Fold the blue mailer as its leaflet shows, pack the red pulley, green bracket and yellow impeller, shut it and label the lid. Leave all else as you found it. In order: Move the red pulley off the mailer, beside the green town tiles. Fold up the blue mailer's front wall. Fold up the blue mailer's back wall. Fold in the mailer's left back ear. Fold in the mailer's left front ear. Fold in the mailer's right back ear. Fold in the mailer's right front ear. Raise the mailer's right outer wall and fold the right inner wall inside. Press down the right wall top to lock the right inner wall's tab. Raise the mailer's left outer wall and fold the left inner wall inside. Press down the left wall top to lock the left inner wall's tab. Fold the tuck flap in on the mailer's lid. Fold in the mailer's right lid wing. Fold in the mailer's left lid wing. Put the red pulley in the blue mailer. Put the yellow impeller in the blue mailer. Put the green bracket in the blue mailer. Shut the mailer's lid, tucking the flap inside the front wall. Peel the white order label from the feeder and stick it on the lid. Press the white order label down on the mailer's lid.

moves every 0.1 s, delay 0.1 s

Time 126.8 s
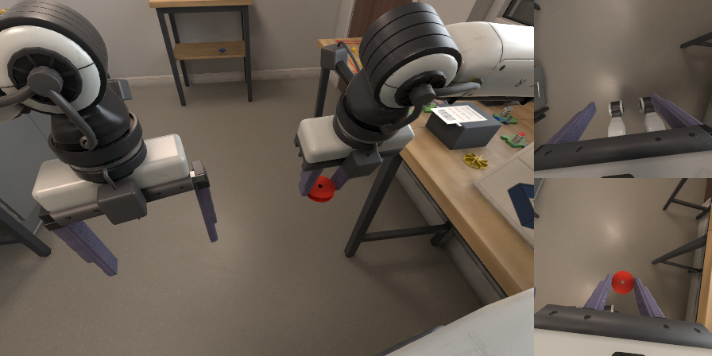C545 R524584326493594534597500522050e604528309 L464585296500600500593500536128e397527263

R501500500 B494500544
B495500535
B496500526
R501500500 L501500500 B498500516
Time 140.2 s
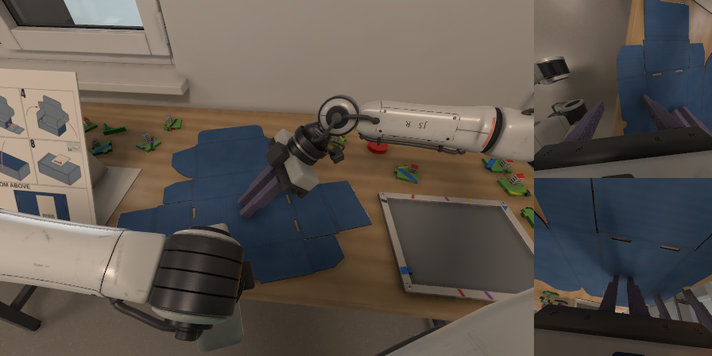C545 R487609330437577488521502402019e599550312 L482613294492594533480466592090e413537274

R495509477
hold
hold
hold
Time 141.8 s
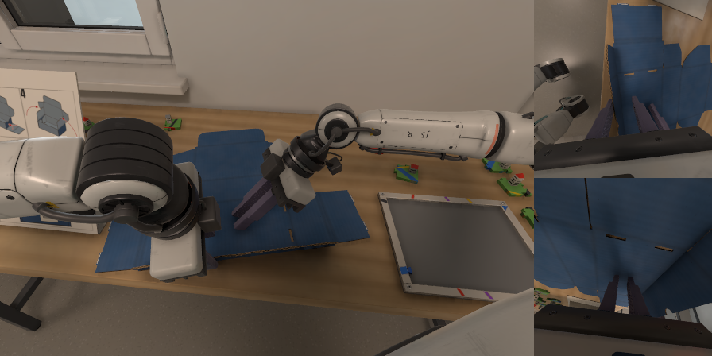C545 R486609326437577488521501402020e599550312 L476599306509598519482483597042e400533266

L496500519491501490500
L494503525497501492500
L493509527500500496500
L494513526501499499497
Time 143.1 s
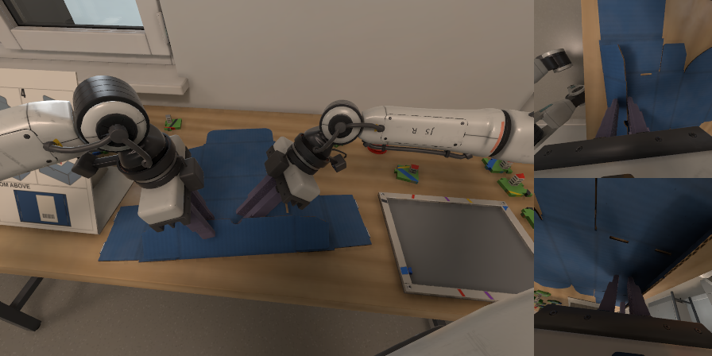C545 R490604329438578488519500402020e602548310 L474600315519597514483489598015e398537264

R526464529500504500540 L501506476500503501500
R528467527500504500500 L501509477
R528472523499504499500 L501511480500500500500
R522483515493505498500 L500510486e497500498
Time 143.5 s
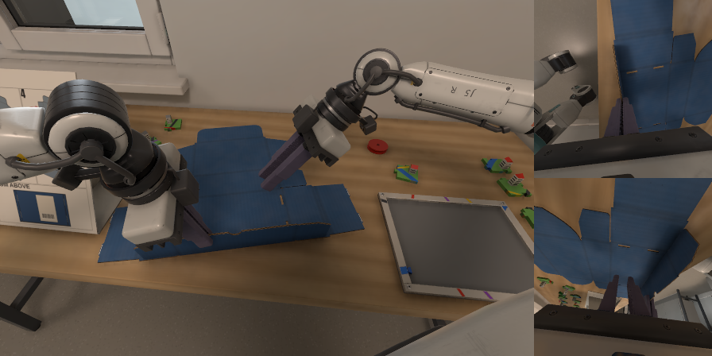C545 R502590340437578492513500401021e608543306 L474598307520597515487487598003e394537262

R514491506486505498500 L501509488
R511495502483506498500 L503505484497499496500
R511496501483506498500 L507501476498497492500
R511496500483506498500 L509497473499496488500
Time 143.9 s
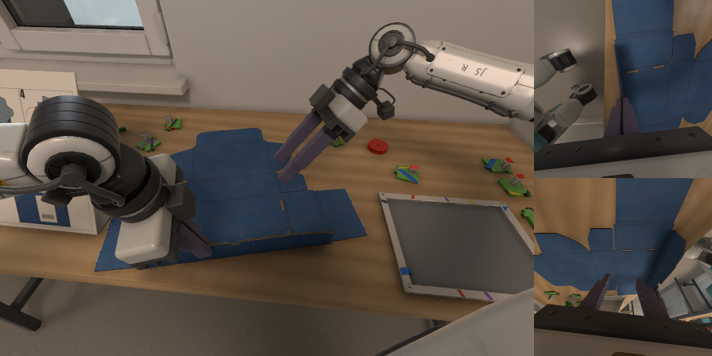C545 R508587342438576479504477403060e607542307 L475598301523596516484487598003e391537259

R511496500483506498500 L510494474500496487500
R512497500483506498500 L510492475500496487500
R512498500483506497500 L510491475501495487500
R513498500483506497500e495499504 L510491475501495487500
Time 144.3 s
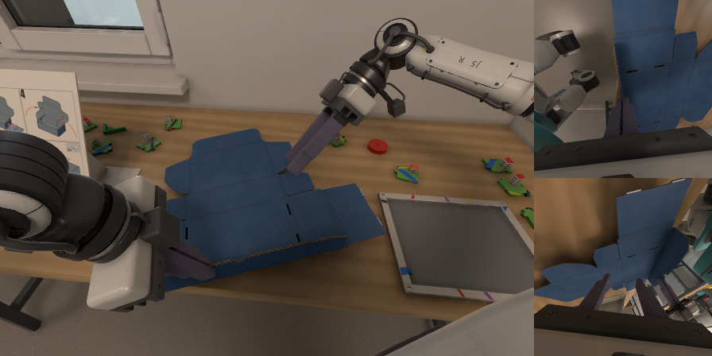C545 R514586342438570466494452412060e605543309 L479594291537591520477488596002e384540250

R513498500483506498500e496497504 L509492477501496487500
R513497500483506498500e497500502 L506496485500498491500
R513497500483506498500 L503499494
R513498500483506498500
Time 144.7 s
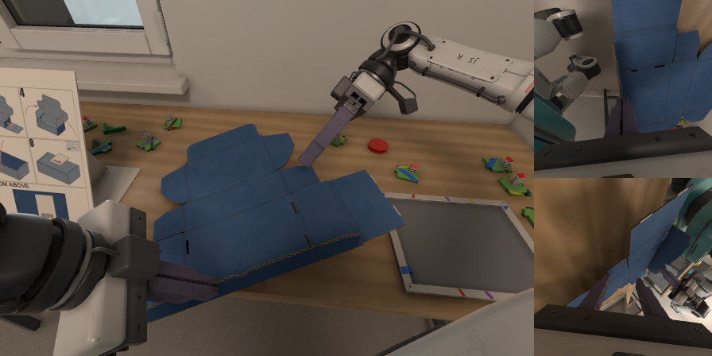C545 R519584342436562454485432428060e603543310 L481592285546586523472489596002e380542244

R513499500483506497500
R513497500483506497500
R512497500483506498500
R512497500483506498500
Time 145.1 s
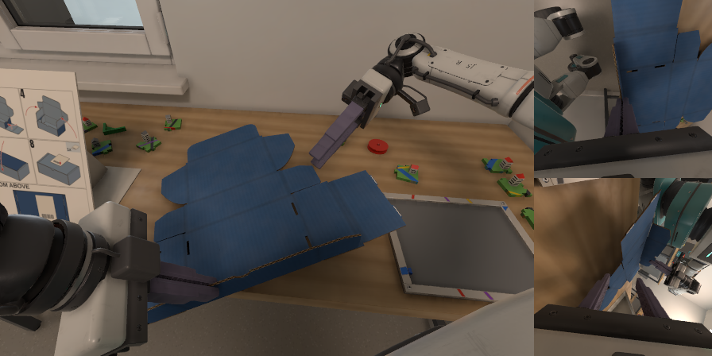C545 R526583342433549445476415453060e602545311 L481592285546586523472489596002e380542244

R513497501483505498500
R513497501483505498500
R512497501483506498500
R512497501483506498500
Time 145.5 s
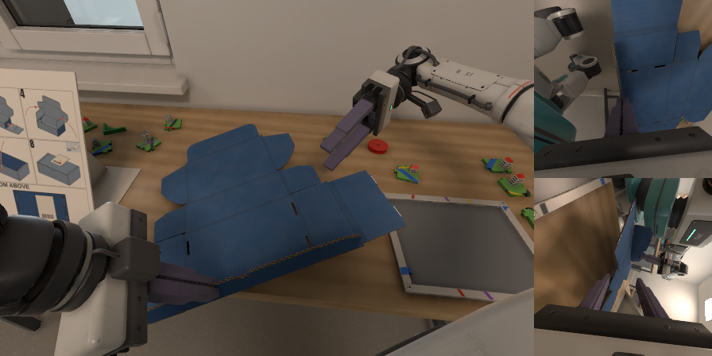C545 R531581342429537440471407476060e600547311 L481592284546586523472489596002e380542244

R511497502484506498500
R507498501490503498500
R503499500497501499500
hold
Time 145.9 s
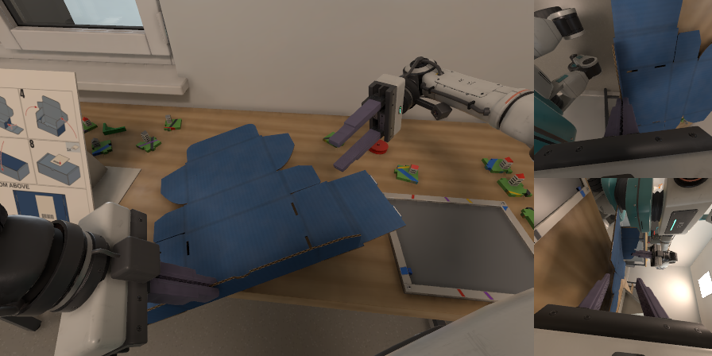C545 R534580343427530439468405492060e600548312 L481592284546586523472490596002e380542244

hold
R492510501
R484519500
R476520498
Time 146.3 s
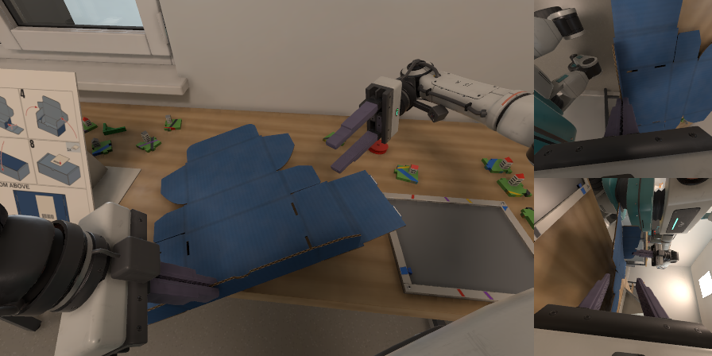C545 R531584343427530439469405492060e598550312 L481592284546586523472490596002e380542244

R472516495
R469513492
R467512491e494503503
R466511492
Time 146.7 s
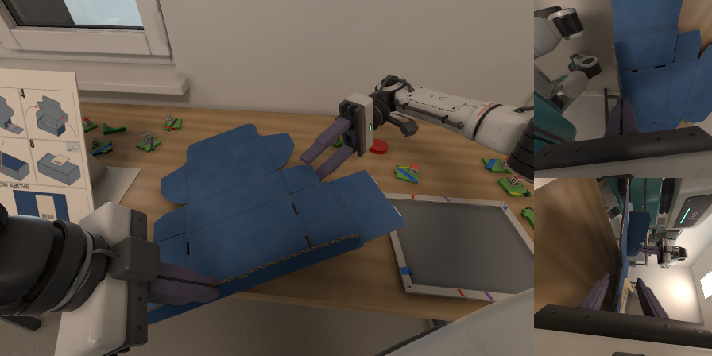C545 R517590340427530439468405492060e595553314 L481592284546586523472490596002e380542244

R466511492
R467512491
R469510491
R480506495
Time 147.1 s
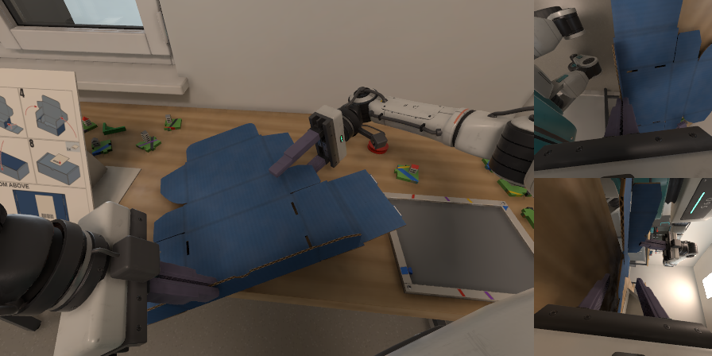C545 R502595336427530439468405492060e590555315 L481592284546586523472490596002e380542244

hold
hold
R501500500500500500460
R500500500500500500460
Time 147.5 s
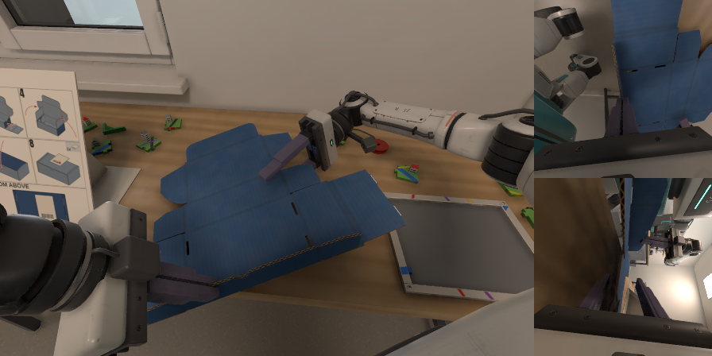C545 R501595336427530439468405492060e589556316 L481592284546586523472490595002e380542244

R500500500500500500460
R500500500500500500460
R500500500500500500469
hold
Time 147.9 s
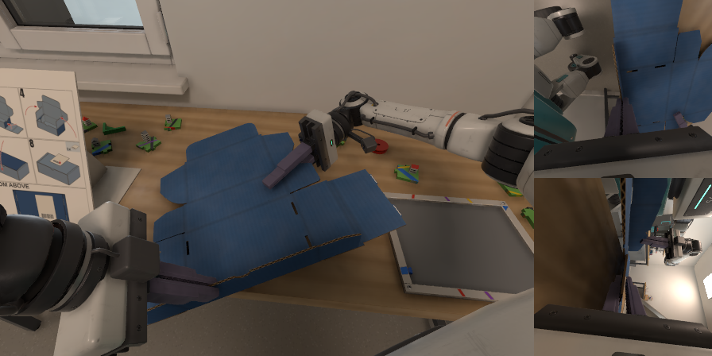C545 R501595336427529439470405492005e589556316 L481592284547585523472490595002e379542243

hold
hold
hold
hold
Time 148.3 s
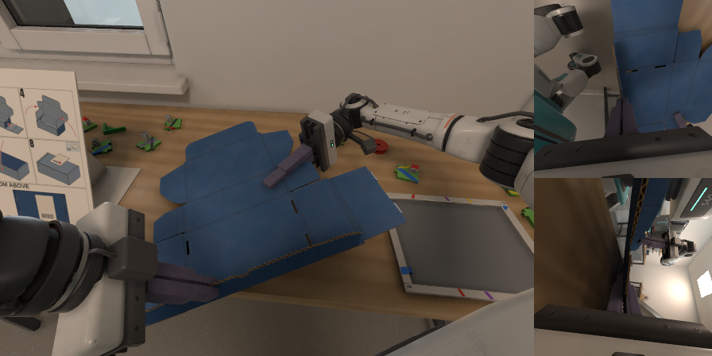C545 R501595336426526438472404493003e589557315 L481591284547585523472490595002e379542243

L500501500499500500538
hold
hold
hold
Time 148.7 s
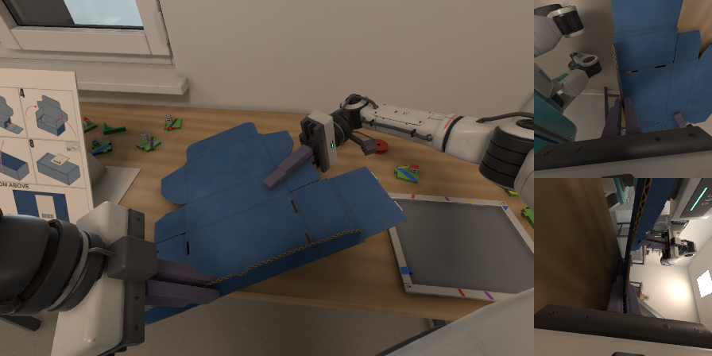C545 R501595336426526438472404493003e589557315 L481592284547585522472491596030e379543243

hold
L500500500
L499498499
L492486496
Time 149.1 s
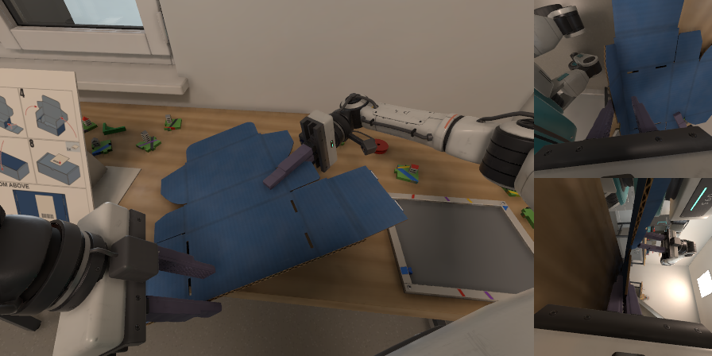C545 R501595336426526438472404493003e589557315 L481591284547585522472491596040e379542243

L483474493501500500524
L474474493500500499500
R501503500503500496500 L467483493499500497500
R500501499509497498500 L459496495498501495500
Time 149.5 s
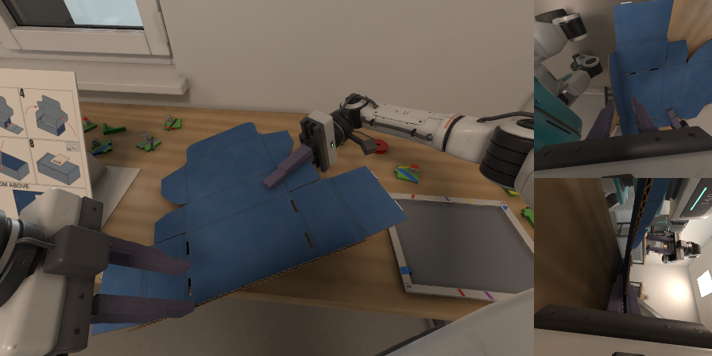C545 R501595335426527439473404491003e589557315 L468581281550584522472492596064e373539230

R500498499516495500500 L452505497498502493500
R500496498519494501500 L449509499497502492500
R500496498520493501500 L451511500497502493500
R500496498520493501500 L460513507498501495500
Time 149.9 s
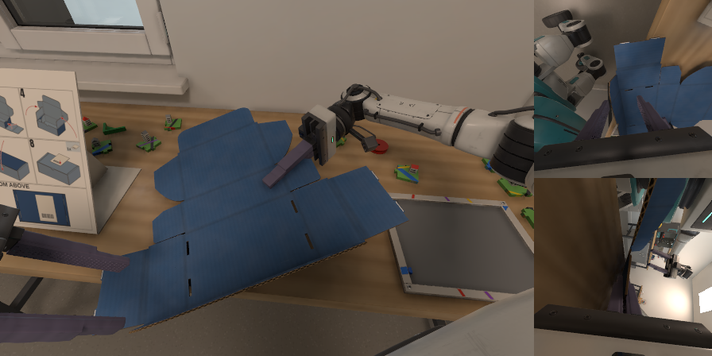C545 R500592335428536441479407469003e592554315 L449585281559579518473498596064e368543207

R500497497520493501500 L469514516499500496500e500502494
R501498497520493500500 L480516526499498499500
R501499496521492500500 L488517534500496501500
R502499496521492500500 L494518539500495502500
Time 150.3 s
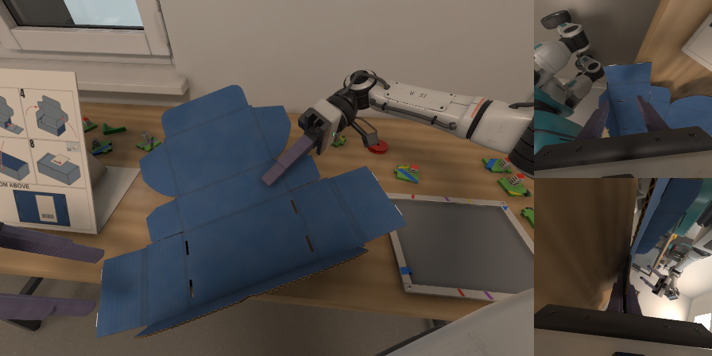C545 R500589334429546447489418444003e596551313 L440592291561577518471500596064e369545210

R502499495521492500500 L496519542500495502500
R502498495521492499500e509486497 L497519543500495501500
R502498495521492499500e508486497 L497519542500495501500e508507532
R503500495520492500500 L497519542500495502500
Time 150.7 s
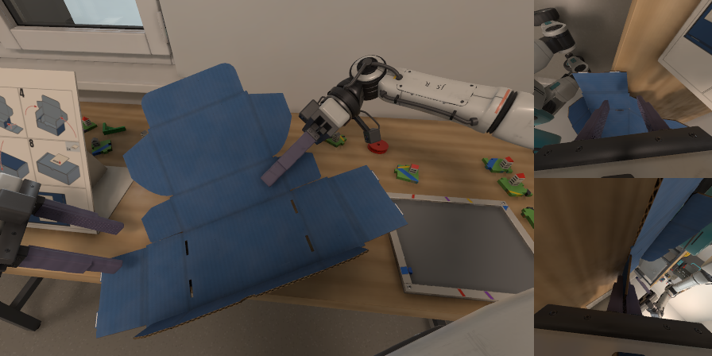C545 R500587332430555455499436423003e602547311 L438600309559578522464501593064e372549224

R503501495520492501500 L498517540500495502500
R503501495520493501500 L499511525
R503501495520493501500 L499504509
R504501495520493501500 L500500501501499500500
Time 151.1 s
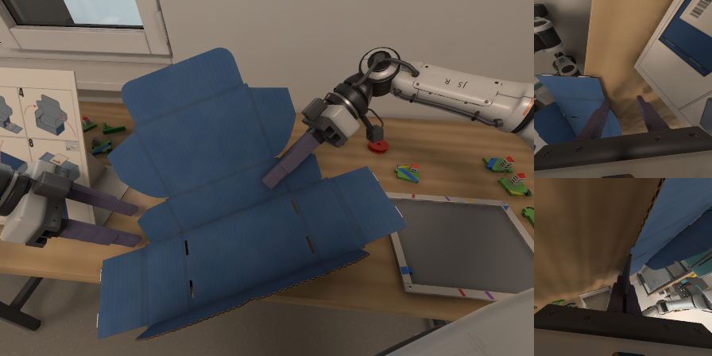C545 R500586330429560464511459410003e607545307 L438604320557579524461501592064e375551233

R504502495520493501500
R504503496520494502500
R504504496520494502500
R504504496520495503500
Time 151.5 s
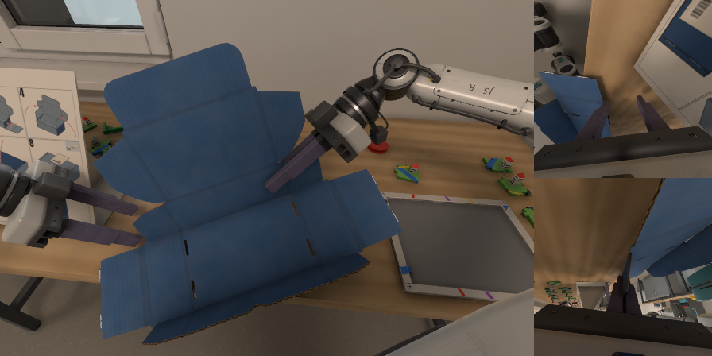C545 R502586327426563476522489403003e612545302 L438604320557579525460500592064e375551233

R504504496520495503500
R503504496520495503500
R503504496520495503500
R504505496520495503500
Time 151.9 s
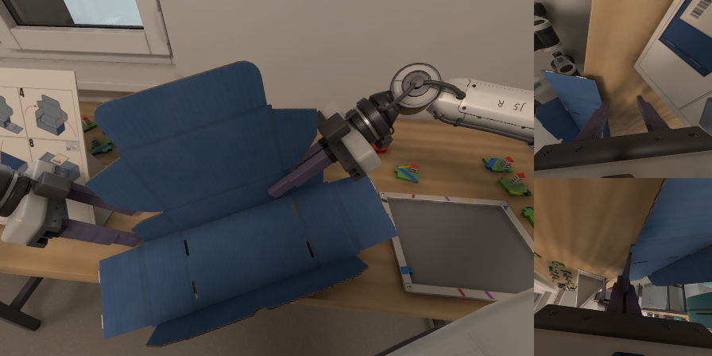C545 R503587325422561488529518406003e619544295 L438604320557579525460500592064e375551232

R504506496519494504500
R505507496519494504500
R504507496519495505500
R504506497518496505500
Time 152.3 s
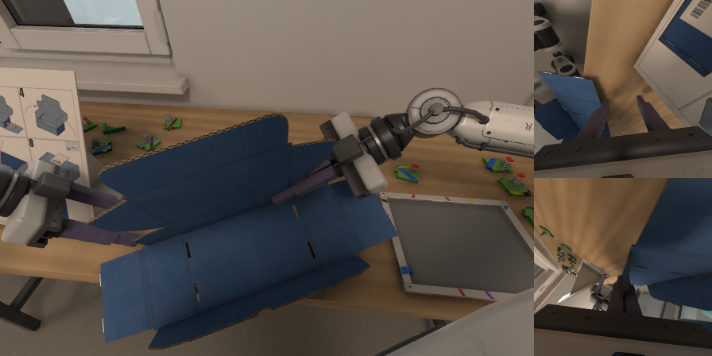C545 R504589324418557497532542415003e624542288 L438604320557579525460500592064e375551232

R504506497518495504500
R503507497519495504500
R503506497517496503500
R503504498511497501500
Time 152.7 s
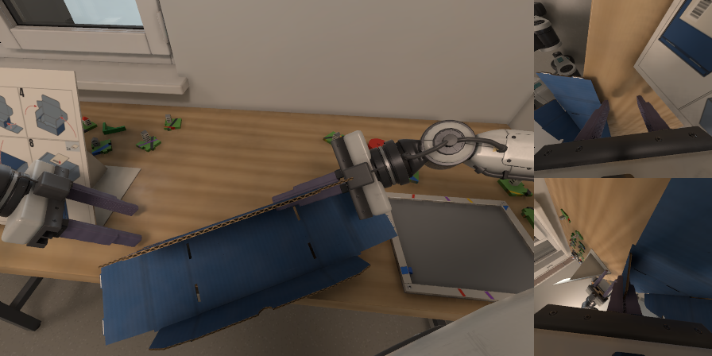C545 R505591322413549506532565431003e627541282 L438604320557579525460500592064e375551232

hold
hold
hold
R501503502501500500500
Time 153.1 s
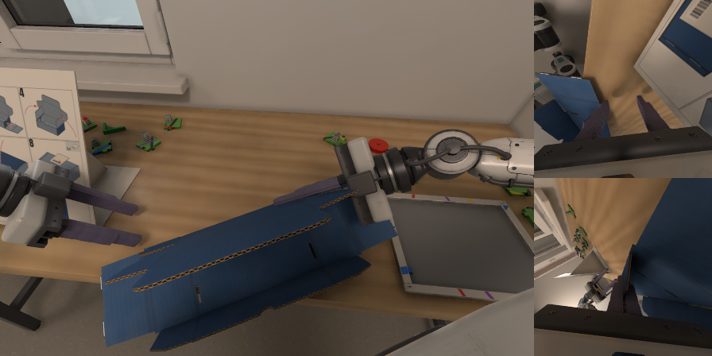C545 R505592322413548506533567434003e627540282 L438604320557579525460500592064e375551232

R501504505500500500500
R500505509493501499500
R500504513486503498500
R499504514483505497500
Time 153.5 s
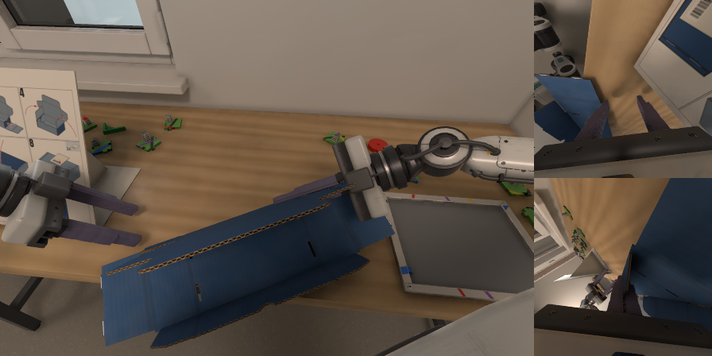C545 R505593325413549501532559426003e626543285 L438604320557579525460500592064e375551232

R499505514482505498500
R499508514482504499500
R499509515482503499500e488508516
R498509515482503500500e487505517
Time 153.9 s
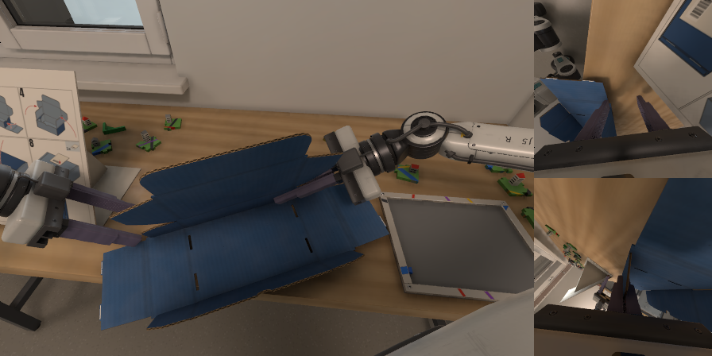C545 R505596331413549491529535411003e621547292 L438604320556579525460500592064e375551232

R498509515482503500500e486508516
R499511514482502500500
R499511513482502500500
R498510513482502500500
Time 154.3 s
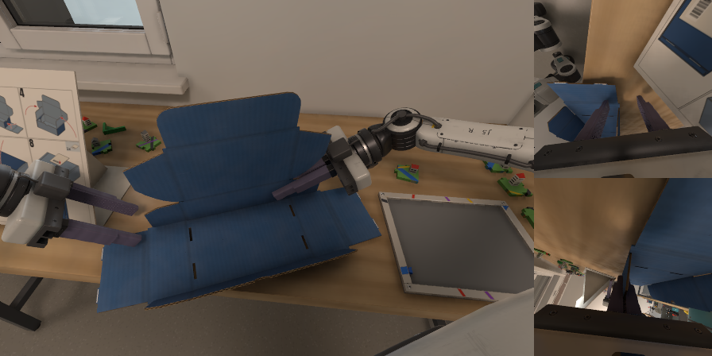C545 R504600337413545480526508404003e614551299 L438604320556579525460500592064e375551232

R498510511483501500500
R499506507489500501500
hold
hold
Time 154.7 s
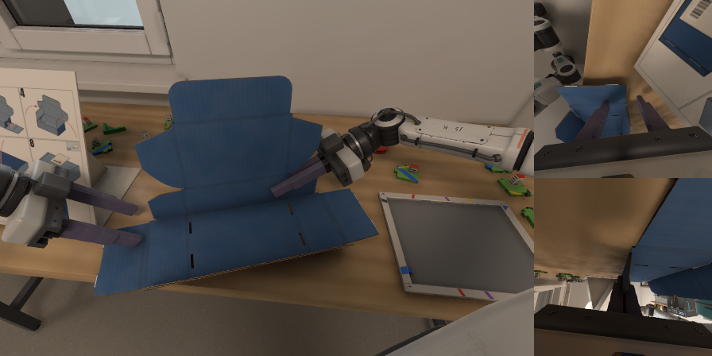C545 R504602341413542473525491404003e609554303 L438604320557579525460500592064e375551233

hold
R500504500501500500500 L513500504503500494500
R499504500501500498500 L525500508505500489500
R499503500501500498500 L529500506505501488500
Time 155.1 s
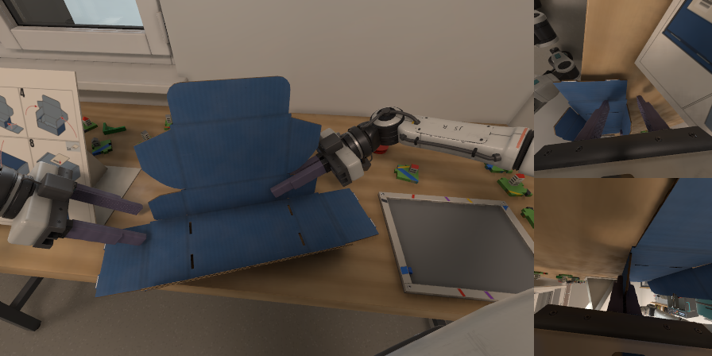C545 R503603340414544474525490404003e609553303 L445604322564571528460500592064e376554232

R499502499501500498500 L527499500505501489500
R500502499501500498500 L524498486503500493500
L521498476
L525498477
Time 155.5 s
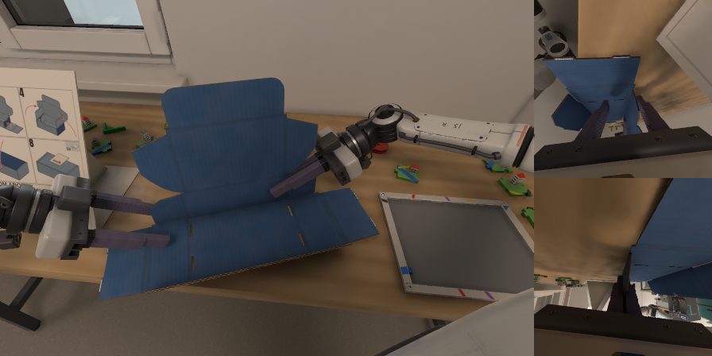C545 R503603340415546474525490404003e609553304 L454604317570565530460500592065e375557228

R500501500 L530499485
L534499496
L536500506e509500523
L535501514e513502529
